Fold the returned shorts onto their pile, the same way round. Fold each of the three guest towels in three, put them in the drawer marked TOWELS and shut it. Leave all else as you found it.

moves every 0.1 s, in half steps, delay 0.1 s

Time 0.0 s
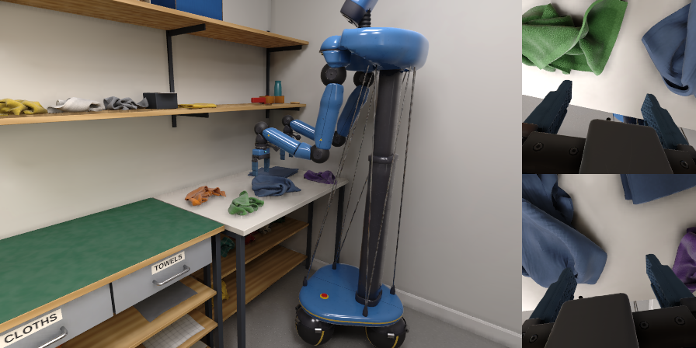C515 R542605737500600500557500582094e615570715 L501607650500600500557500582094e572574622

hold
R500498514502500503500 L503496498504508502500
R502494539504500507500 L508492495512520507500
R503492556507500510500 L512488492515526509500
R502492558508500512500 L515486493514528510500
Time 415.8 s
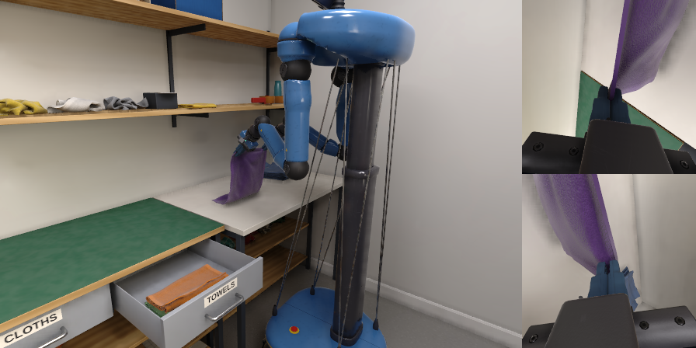C515 R505579679444571544445429544004e607574636 L470579635444570544555571456005e536575546

hold
hold
hold
hold
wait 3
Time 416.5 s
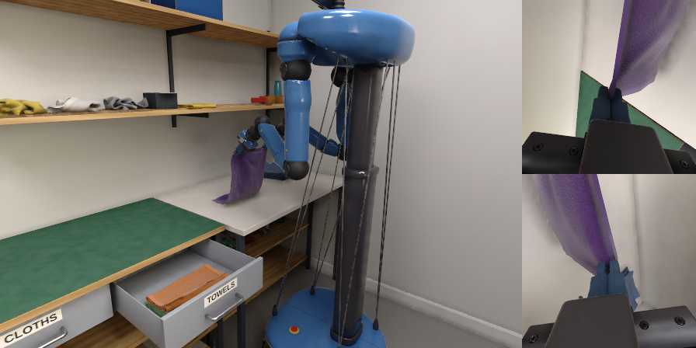C515 R505579679444571544445429544004e607574636 L470579635444570544555571456005e536575546

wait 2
R498484501502500503500 L498484501502500503500
R497470502507500507500 L497470502504500507500
R497464502508500509500 L497464502508500509500
R498464504505500508500 L497464502508500509500
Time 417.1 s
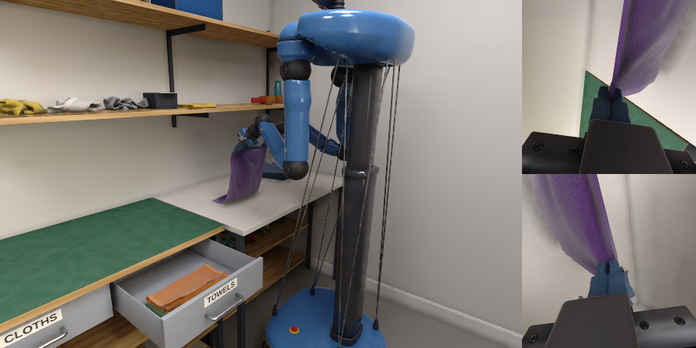C515 R504575679442567546447426542004e606574636 L469575635442567546553574458005e536575547

R496464505505500508500 L495466503507500510500
R493466504508500509500 L493466504507500510500
R492466505508500509500 L494466506508500509500
R494470506507500507500 L494468506507500507500
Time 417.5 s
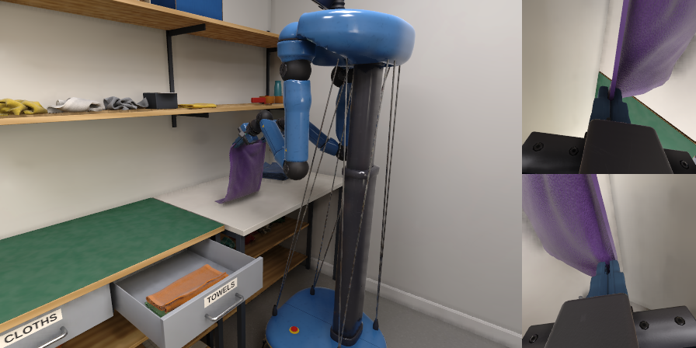C515 R503567680437561549452421538004e606574637 L468567636437560549547580462005e535575547

R498480504 L495478503503500505500
R498492501502500503500
hold
hold
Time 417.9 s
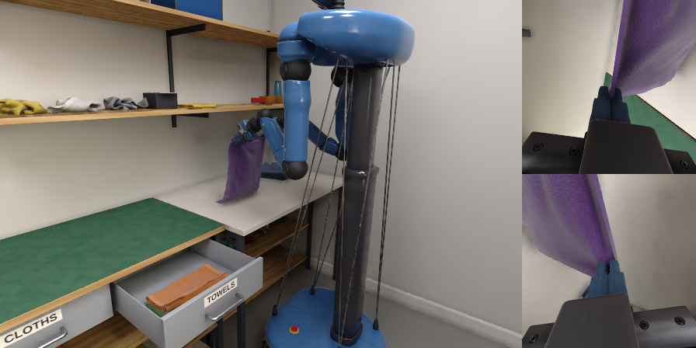C515 R502564681435557551455418535004e605574637 L467564637436557551545582464005e535575548

hold
hold
hold
hold
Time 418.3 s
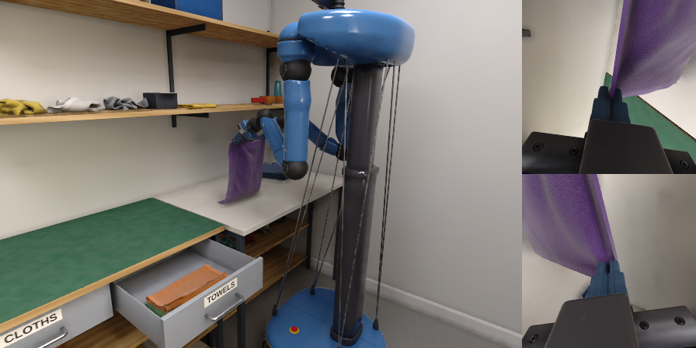C515 R502564681435557551455418535004e605574637 L467564637436557551545582464005e535575548

hold
R502500499
hold
hold
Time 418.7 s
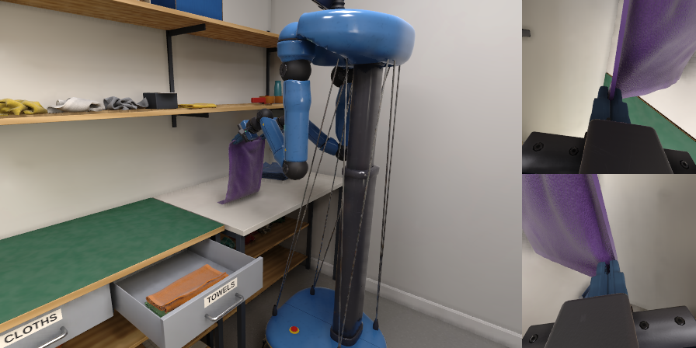C515 R502564681435557551455418535004e606574637 L467564637436558551545582464005e535575548

hold
hold
hold
hold
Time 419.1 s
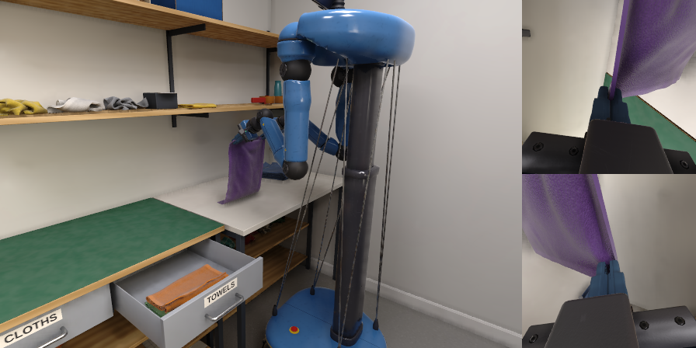C515 R502564681435557551455418535004e606574637 L467564637436558551545582464005e535575548

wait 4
R507518493497502495500 L507520493498500497500
R516538487492502491500 L513538487495502492500
R518544484491500489500 L516544485492502488500
R518544484491502489500 L518544484491500489500
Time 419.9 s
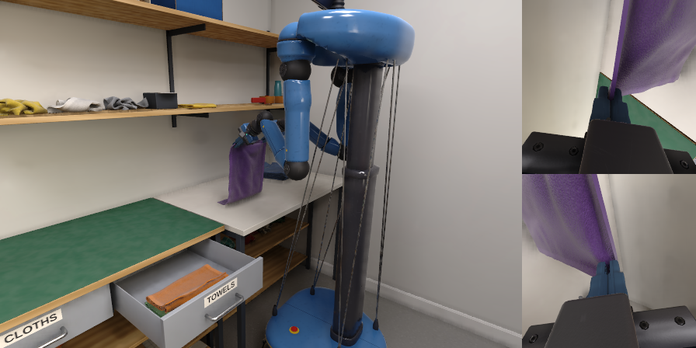C515 R504569679438562549452421539004e607574637 L469569635439561550548579462005e536574545

R518546484492502488500 L516544485491500489500
R521544484492500488500 L516544485491502489500
R525544479491500489500 L523544480491502489500
R531546475490500488500 L531544475490500488500
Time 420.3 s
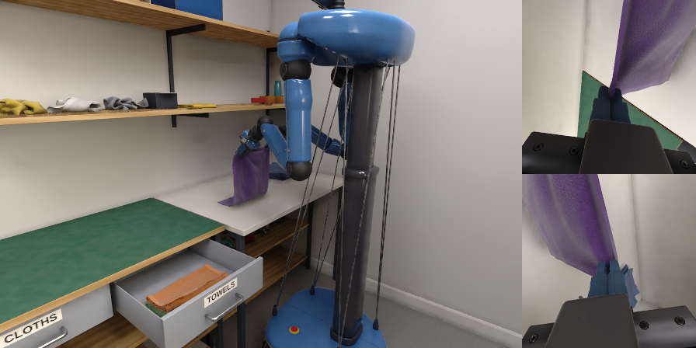C515 R509579675444570545446428544004e611574636 L473579632444570545554572456005e538574542

R535544473490500488500 L534546471490500488500
R535544473490500488500 L535544473490500488500
R532544472490500488500 L535544473490500488500
R532544472490500488500 L534546471490500488500
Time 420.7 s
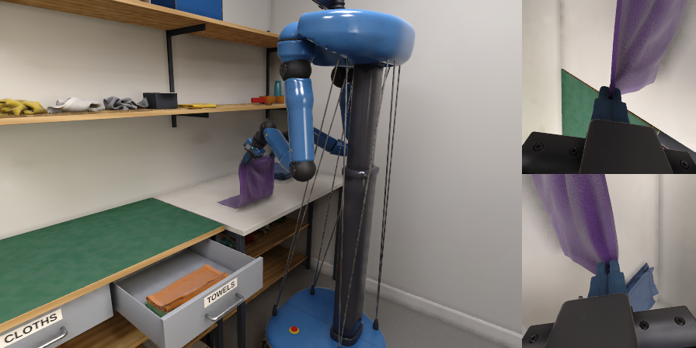C515 R516590669451578539440438549004e618572635 L481589626451578540560563451003e540573536

R533544474490500488500 L533546474491500487500
R535546473490500488500 L533544474490500485500
R535546473489500486500 L534544471489500486500
R535546473487500484500 L535546470487500484500
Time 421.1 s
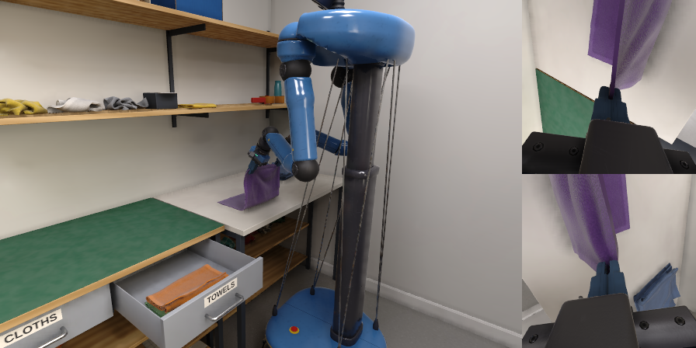C515 R524600663459585533434448554004e624571636 L488600620459585534566553446003e542571530

R534546471487500484500 L535546473486500483500
R534546471487500484500 L535546473486500483500
R535546473486500483500 L534548471487500484500
R535546473486500483500 L535546473487500484500
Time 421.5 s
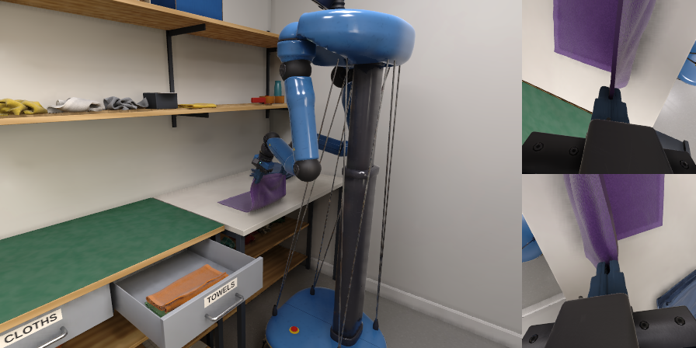C515 R531610657470592524429461558004e627570636 L496610613470592525572539442003e543570526

R535546473487500484500 L535546473486500483500
R533542474489500486495 L532542472487500484500
R521526484492500491500 L520526482492500491500
hold
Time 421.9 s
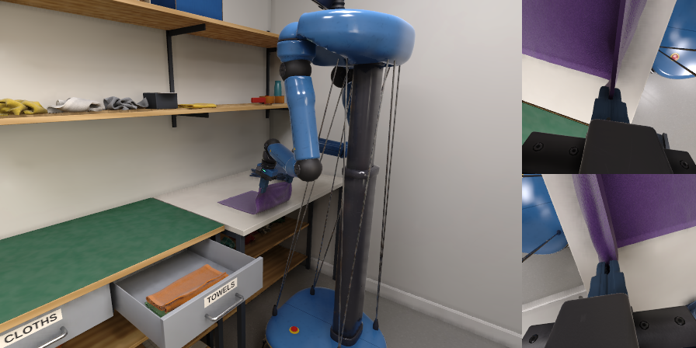C515 R538620651481597516425475561004e629569636 L503620607481597516575525439003e544569524

R500500500
hold
hold
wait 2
R491506508495500492500 L491506508492500491500
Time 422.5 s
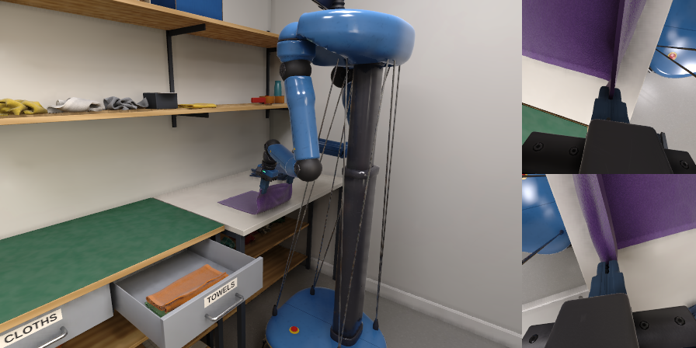C515 R539620651481597515425476561003e629569636 L503620607481597516575525439003e544569524

R479512516487500484500 L480512518486500483500
R474514519485500481500 L475514521484500479500
R475514521485500481500 L474514519482500480500
R479516519487500484500 L478516517484500482500
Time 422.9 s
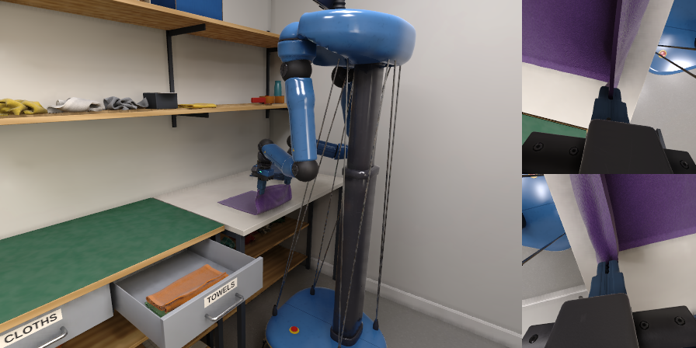C515 R535622653490599508423487563003e619572635 L500622610491599508577512437003e542573535

R481518515490500488500 L481518515487500484500
R483520514491500489500 L483520514489500486500
R482520516491500489500 L482520516489500486500
R482520516491500487500 L480520518487500484500
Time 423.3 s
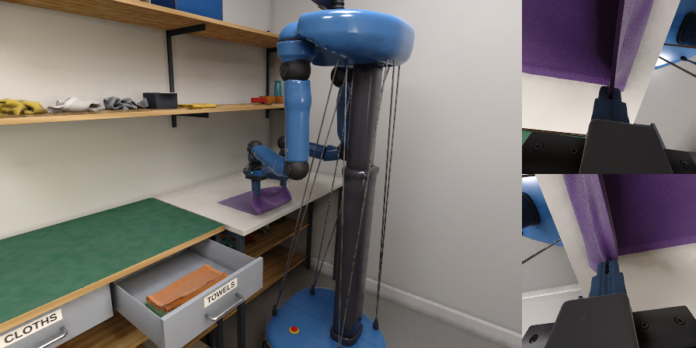C515 R530627657500600499423501563003e607574636 L495626614504600497578495437003e535575548

R479520516491500487500 L479520516487500484500
R481522515492500491500 L481522515489500486500
R483522514493500493500 L484522513491500489500
R486520511496500493500 L486520511492500491500
